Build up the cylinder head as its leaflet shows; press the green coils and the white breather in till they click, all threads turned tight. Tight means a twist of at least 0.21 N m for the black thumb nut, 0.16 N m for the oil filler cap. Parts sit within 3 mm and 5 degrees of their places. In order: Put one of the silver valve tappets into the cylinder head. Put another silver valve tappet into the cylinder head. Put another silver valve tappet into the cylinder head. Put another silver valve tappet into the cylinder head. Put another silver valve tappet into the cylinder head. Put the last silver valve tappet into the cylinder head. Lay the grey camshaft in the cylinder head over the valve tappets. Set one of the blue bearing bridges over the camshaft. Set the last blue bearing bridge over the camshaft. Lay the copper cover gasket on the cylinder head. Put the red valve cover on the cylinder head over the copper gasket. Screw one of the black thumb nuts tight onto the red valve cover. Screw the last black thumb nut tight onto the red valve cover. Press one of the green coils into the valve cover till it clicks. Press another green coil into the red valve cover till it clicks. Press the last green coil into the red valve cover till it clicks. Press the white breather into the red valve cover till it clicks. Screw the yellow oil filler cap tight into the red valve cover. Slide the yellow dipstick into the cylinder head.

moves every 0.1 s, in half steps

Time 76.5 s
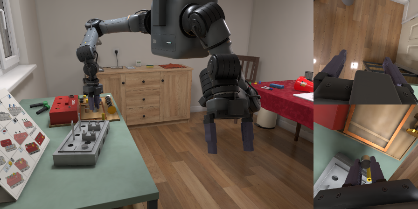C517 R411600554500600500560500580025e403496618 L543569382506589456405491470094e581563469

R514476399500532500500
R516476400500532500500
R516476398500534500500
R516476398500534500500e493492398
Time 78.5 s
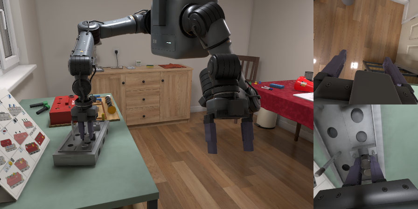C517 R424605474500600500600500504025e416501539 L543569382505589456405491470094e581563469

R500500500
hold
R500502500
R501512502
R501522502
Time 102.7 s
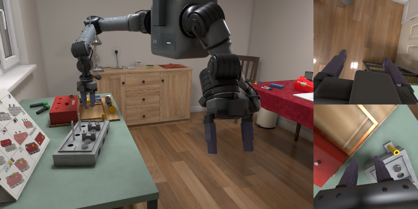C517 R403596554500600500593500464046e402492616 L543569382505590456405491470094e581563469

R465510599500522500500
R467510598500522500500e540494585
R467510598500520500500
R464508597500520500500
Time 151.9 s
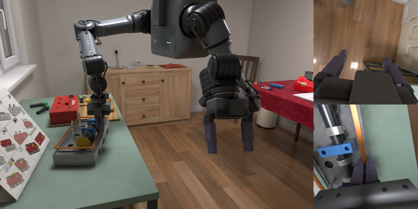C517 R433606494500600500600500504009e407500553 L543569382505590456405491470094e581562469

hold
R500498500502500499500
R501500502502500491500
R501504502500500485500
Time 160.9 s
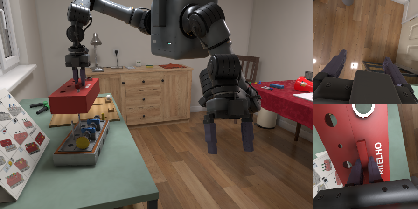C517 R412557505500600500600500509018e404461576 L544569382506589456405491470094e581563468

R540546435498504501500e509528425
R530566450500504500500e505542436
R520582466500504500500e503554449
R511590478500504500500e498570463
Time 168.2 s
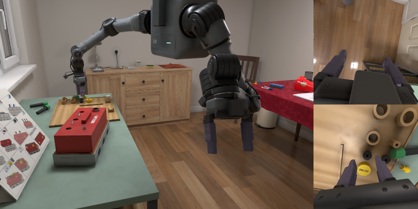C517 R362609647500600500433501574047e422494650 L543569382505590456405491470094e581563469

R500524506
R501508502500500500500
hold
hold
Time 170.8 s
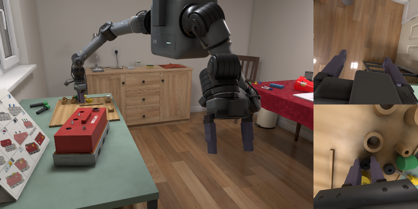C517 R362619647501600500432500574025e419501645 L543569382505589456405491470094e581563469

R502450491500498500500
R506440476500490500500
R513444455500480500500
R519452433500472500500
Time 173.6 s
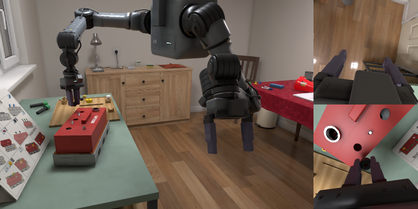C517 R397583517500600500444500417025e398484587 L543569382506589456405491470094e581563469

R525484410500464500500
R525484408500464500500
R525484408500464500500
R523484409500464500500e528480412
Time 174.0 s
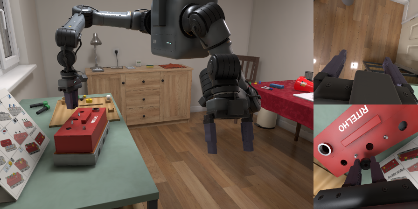C517 R403580497500600500469500405025e401482567 L543569382506589456405491470094e581563469

R523488411498466501500e536468411
R519502424498474501500
R515516442501484502500
R510528468500492500500
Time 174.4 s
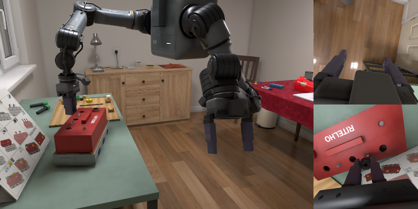C517 R407581481500600500486500401025e409480549 L543569382506589456405491470094e581563468

R503532489
R498522499
R500508500
hold
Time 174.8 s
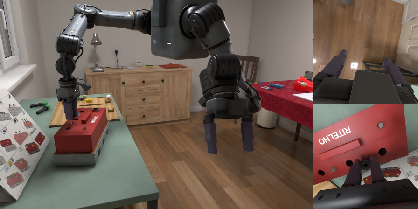C517 R407585481500600500487500401025e410483547 L543569382505589456405491470094e581563468

hold
R500508500
R500518500
R500522500
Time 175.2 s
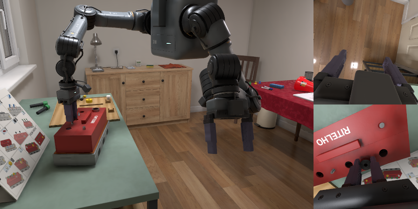C517 R407588481500600500487500401025e410484547 L543569382505590456405491470094e581563468

R500518500
R500510500
R500502500
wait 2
R500502500500544500500
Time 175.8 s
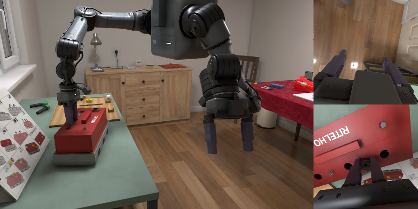C517 R407590481500600500487500401025e410485547 L543569382505590456405491470094e581563468

R500502500500590500500
R500502500500604500500
R500502500500604500500
R500502500500606500500e498516501
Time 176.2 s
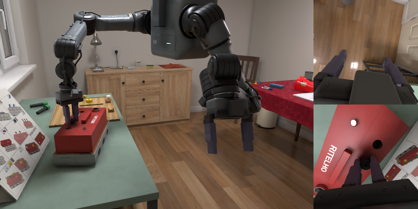C517 R407590481500600500424500435025e409491549 L543569382505590456405491470094e581563468

R500502500500606500500
R500502500500606500500e499502498
R500502500500606500500e499500498
R500502500500604500500e499500498
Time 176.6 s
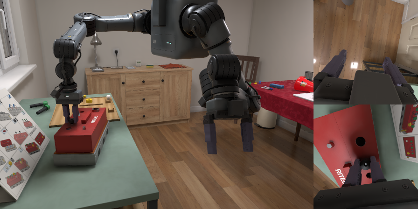C517 R407590481500600500401500512025e409492549 L543569382505590456405491470094e581563469

R500502500500604500500e499500498
R500502500500606500500e500504500 Le500500500
R500502500500606500500e501504502
R500502500500604500500e501504502
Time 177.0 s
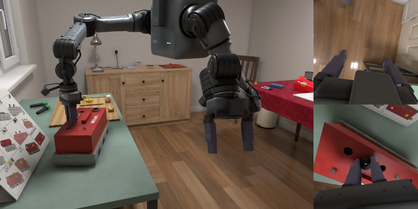C517 R407590481500600500440500580025e409493549 L543569382505589456405491470094e581562469

R502502499500604500500e500504500
R502502499500606500500e501502502
R500502500500606500500e501500502
R500502500498604501500e498496501
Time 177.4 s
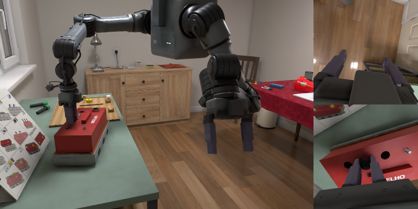C517 R407590481500600500516500599025e409493549 L543569382505590456405491470094e581563468

R500502500498604501500e498500501
R500502500500606500500e501502502
R500502500500606500500e500506500
R500502500498604501500e498502501
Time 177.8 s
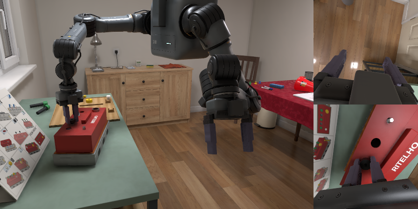C517 R407590481500600500582500557025e408493549 L543569382505590456405491470094e581563468

R500502500498606501500e499496502
R500502500500606500500e501502502
R500502500500604500500e501502502
R500502500500604500500e501502502
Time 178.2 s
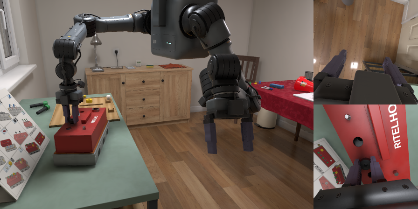C517 R407590481500600500598500479025e409493549 L543569382505589456405491470094e581563468

R500502500500606500500e501498496
R500502500500606500500
R500502500500596500500
R500502500500560500500
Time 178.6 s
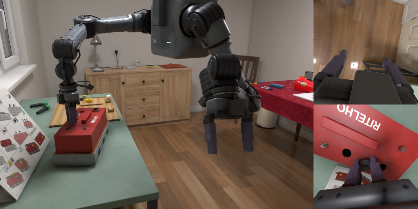C517 R407590481500600500555500416025e409495549 L543569382505590456405491470094e581562469

hold
hold
R500502500500500500500
hold
R500502500500500500510
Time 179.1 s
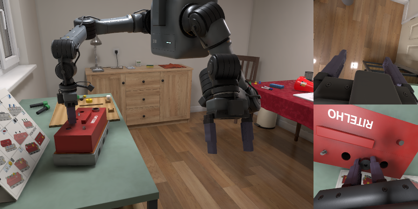C517 R407590481500600500546500411025e409496550 L543569382505590456405491470094e581562469

hold
hold
hold
hold
hold
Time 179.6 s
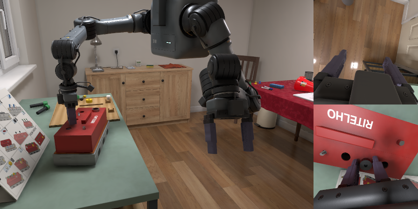C517 R407590481500600500546500411035e409497550 L543569382505590456405491470094e581562469

R500500500500492500500
R500500500500454500500e500482494
R500500500500416500500
R500498500500402500500
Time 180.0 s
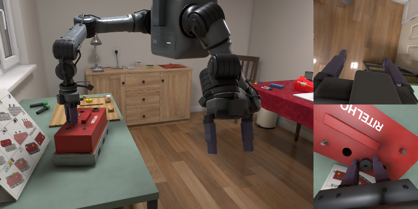C517 R407590481500600500573500432035e409493549 L543569382505590456405491470094e581562469

R500498500500400500500
R500500500500398500500e504470491
R500500500500398500500
R500500500500398500500
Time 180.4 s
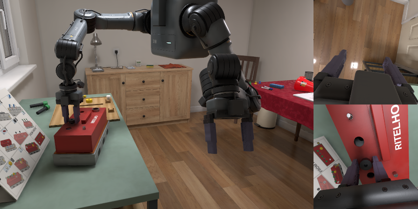C517 R407590481500600500600500503035e410487547 L543569382505589456405491470094e581562469

R500500500500398500500e508470490
R500500500500398500500
R502498499500398500500
R500498500500398500500
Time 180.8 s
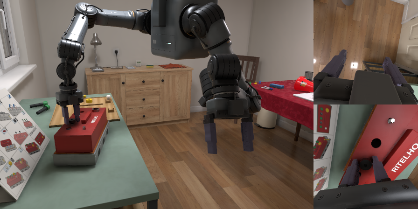C517 R407590481500600500568500573035e411481545 L543569382505590456405491470094e581563468

R500500500500400500500
R500500500500400500500e500494500
R500500500500398500500e495506505
R498500501500398500500e499500502
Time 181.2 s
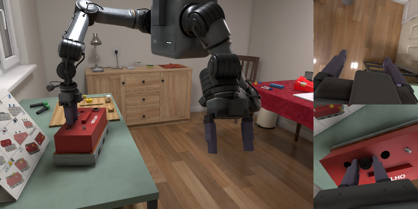C517 R407590481500600500497500600035e412479544 L543569382505589456405491470094e581562469

R500500500500398500500e500502500
R499500498500398500500e500500500
R500500500500398500500e501498498
R500500500500398500500e501498498
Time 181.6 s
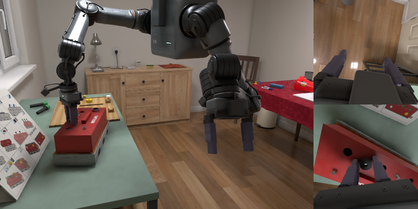C517 R407590481500600500427500569035e412479544 L543569382505589456405491470094e581562469

R500500500500398500500e500500500
R500500500500400500500e500504500
R500500500500398500500e500500500
R500500500500398500500e500500500
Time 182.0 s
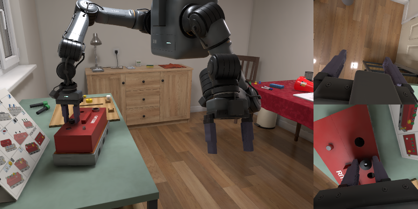C517 R407590481500600500400500497035e412479544 L543569382505590456405491470094e581562469

R500500500500398500500e500500500
R500500500500398500500e500500500
R500500500500398500500e501498498
R500500500500400500500e501498498
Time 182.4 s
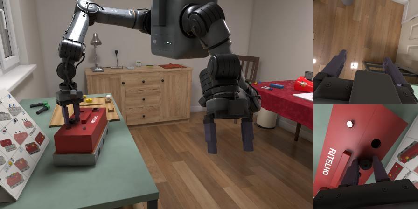C517 R407590481500600500432500427035e412479543 L543569382505589456405491470094e581562469

R500500500500406500500
R500500500500442500500
R500498500500480500500
hold
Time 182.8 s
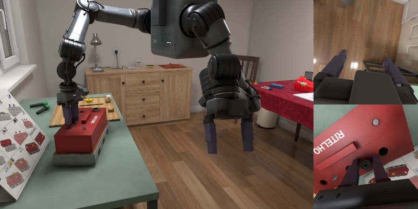C517 R407590481500600500470500405035e413477542 L543569382505590456405491470094e581562469

R500500500500500500488
hold
hold
hold
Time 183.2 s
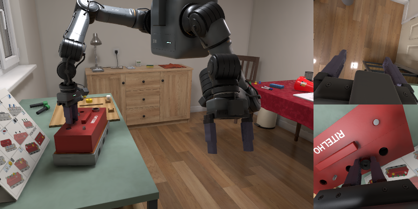C517 R407590481500600500471500404026e413477542 L543569382505590456405491470094e581562469

hold
hold
R500500500500508500500
R500500500500546500500
R500500500500586500500
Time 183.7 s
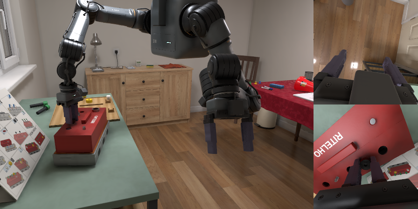C517 R407590481500600500457500410026e413478543 L543569382505590456405491470094e581562469

R500500500500602500500
R500500500500604500500
R500500500500604500500
R500500500499604498500
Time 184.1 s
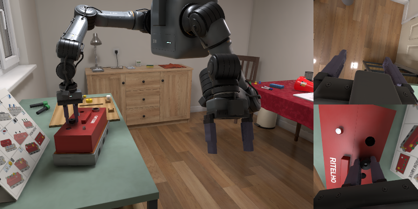C517 R407590481500600501405500468026e410485546 L543569382505590456405491470094e581562469

R500500500499604498500
R500500500500604500500
R500500500500604500500
R500500500500604500500e497516505
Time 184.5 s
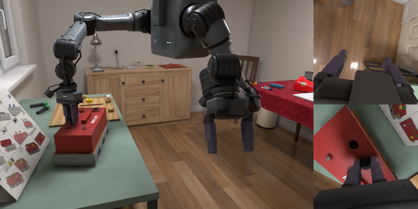C517 R407590481500600500411500546026e409492549 L543569382505590456405491470094e581562469

R500500500500604500500e499508502
R500500500500604500500e499498498
R500500500500604500500e499498498
R500500500500604500500e499504504
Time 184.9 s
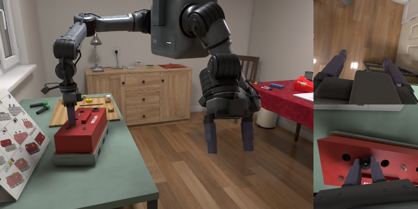C517 R407590481500600500471500596026e409492549 L543569382505590456405491470094e581562469

R500500500500606500500e499508504
R500500500500606500500e500500500
R500500500500604500500e501498502
R500500500500604500500e499502498
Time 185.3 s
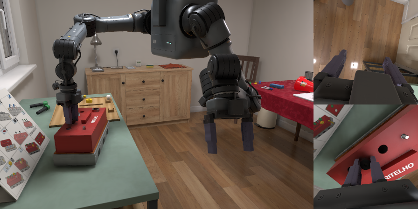C517 R407590481500600500549500587026e408493549 L543569382505590456405491470094e581563468

R500500500500604500500e501500502
R500500500500604500500e500500500
R500500500500604500500e501500502
R500500500500604500500e500498500
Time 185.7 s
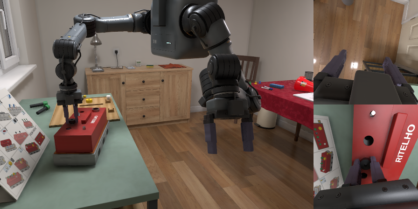C517 R407590481500600500594500535026e408493549 L543569382505590456405491470094e581563468

R500500500500606500500e500500500 Le498500501
R500500500500604500500e501496496
R500500500500604500500
R500500500500604500500e499520502
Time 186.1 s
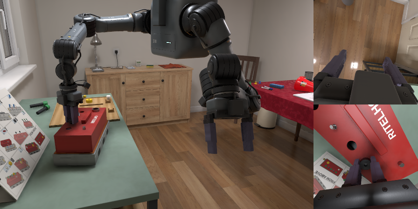C517 R407590481500600500585500448026e409494549 L543569382505590456405491470094e581562469

R500500500500606500500
R500500500500598500500
R500500500500560500500
hold
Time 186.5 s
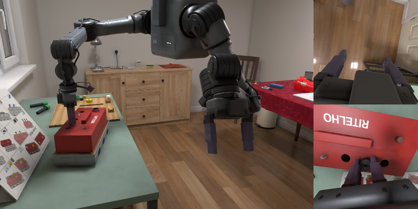C517 R407590481500600500535500406026e409499550 L543569382505590456405491470094e581563469

hold
hold
R500500500500500500509
hold
hold
